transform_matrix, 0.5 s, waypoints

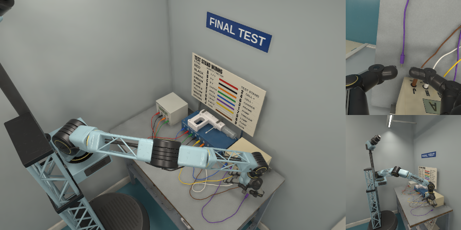R 671 -651 94, 4 1 -100, -17 99 0, 20, tips 0 -23 158, 30 124 157, 0 21 160, -30 125 157. Camera -34 -911 1326, 45 56 -69, 76 -65 -4
matrix: -0.984 -0.172 0.042 0.671 -0.172 0.985 0.008 -0.651 -0.042 0.001 -0.999 0.094; gripper: 0.020; thumb: 0.000 -0.023 0.158; index: 0.030 0.124 0.157; middle: 0.000 0.021 0.160; ring: -0.030 0.125 0.157

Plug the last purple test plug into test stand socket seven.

matrix: -0.992 -0.119 0.034 0.667 -0.119 0.993 0.004 -0.651 -0.034 0.000 -0.999 0.006; gripper: 0.021; thumb: 0.000 -0.023 0.157; middle: 0.000 0.020 0.160
